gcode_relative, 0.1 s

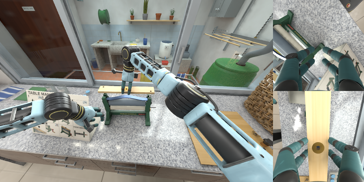R 582 54 273, 2 17 -99, 100 -3 1, 48, tips 19 -33 131, 19 31 131, -19 31 131, -19 -33 131. L 411 201 204, 35 -20 -91, -57 73 -38, 19, tips 18 18 131, 19 -17 131, -19 -18 131, -19 18 131. Base. Camera 139 -1 631, 76 -1 -65, -2 -100 0

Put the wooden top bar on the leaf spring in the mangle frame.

T1 G91 G1 X-2.4 Y-5.8 Z0.6 A0.0 B0.0 C0.0 S32.9
T2 G91 G1 X0.0 Y0.0 Z0.0 A0.0 B0.0 C0.0 S19.7
M100 (base) 2.2 5.5 0.0
